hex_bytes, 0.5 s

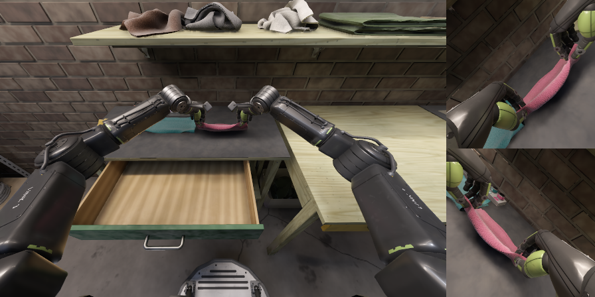R 84 401 556, -5 99 13, -25 -13 96, 0, tips 18 45 121, 22 61 126, 4 57 125, -13 53 122, -28 55 109. L -103 400 560, 3 99 14, -29 14 -95, 2, tips 17 -43 122, 21 -60 126, 4 -58 125, -13 -54 122, -28 -56 109. Base. Head 0 45. Camera 1279, 0 71 70, 100 0 0

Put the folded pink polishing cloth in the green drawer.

9266626DD80D7F17EEFFF8008008008008008008008008008008008008008008007F49F86D2800800800FFF8008008008008008008008008007FF8148007FF80C800800800800800800
